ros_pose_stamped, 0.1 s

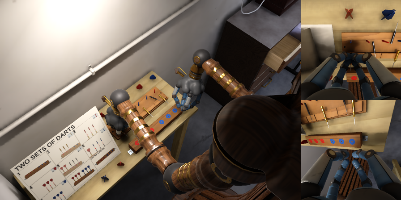R 487 -151 109, -10 38 -92, -79 -59 -16, 22, tips 0 -21 179, 20 0 179, 0 20 179, -20 0 179. L 633 151 67, 8 1 -100, 70 -71 5, 2, tips 0 11 179, 11 0 179, 0 -10 179, -11 1 179. Base. Camera 46 576 1431, 37 -40 -84, -70 -71 3
right_pose: {position: {x: 0.4869, y: -0.1510, z: 0.1090}, orientation: {x: -0.882, y: 0.428, z: 0.129, w: 0.150}}
right_gripper: {position: 0.0216}
right_thumb: {thumb_x: 0.0000, thumb_y: -0.0207, thumb_z: 0.1789}
right_index: {index_x: 0.0200, index_y: -0.0004, index_z: 0.1787}
right_middle: {middle_x: 0.0000, middle_y: 0.0205, middle_z: 0.1790}
right_ring: {ring_x: -0.0200, ring_y: -0.0004, ring_z: 0.1787}
left_pose: {position: {x: 0.6333, y: 0.1509, z: 0.0674}, orientation: {x: 0.924, y: 0.382, z: 0.036, w: 0.011}}
left_gripper: {position: 0.0017}
left_thumb: {thumb_x: 0.0000, thumb_y: 0.0108, thumb_z: 0.1786}
left_index: {index_x: 0.0112, index_y: -0.0001, index_z: 0.1794}
left_middle: {middle_x: 0.0004, middle_y: -0.0105, middle_z: 0.1790}
left_ring: {ring_x: -0.0111, ring_y: 0.0007, ring_z: 0.1789}
base: {forward: 0.0000, left: 0.0000, turn_left: 0.000}

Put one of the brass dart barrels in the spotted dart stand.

right_pose: {position: {x: 0.4871, y: -0.1510, z: 0.1088}, orientation: {x: -0.882, y: 0.428, z: 0.129, w: 0.150}}
right_gripper: {position: 0.0213}
right_thumb: {thumb_x: 0.0000, thumb_y: -0.0204, thumb_z: 0.1789}
right_index: {index_x: 0.0203, index_y: -0.0005, index_z: 0.1789}
right_middle: {middle_x: 0.0000, middle_y: 0.0208, middle_z: 0.1791}
right_ring: {ring_x: -0.0203, ring_y: -0.0005, ring_z: 0.1789}
left_pose: {position: {x: 0.6324, y: 0.1460, z: 0.0786}, orientation: {x: 0.924, y: 0.382, z: 0.035, w: 0.011}}
left_gripper: {position: 0.0000}
left_thumb: {thumb_x: 0.0000, thumb_y: 0.0025, thumb_z: 0.1737}
left_index: {index_x: -0.0028, index_y: -0.0002, index_z: 0.1714}
left_middle: {middle_x: -0.0005, middle_y: 0.0026, middle_z: 0.1711}
left_ring: {ring_x: 0.0020, ring_y: 0.0005, ring_z: 0.1709}
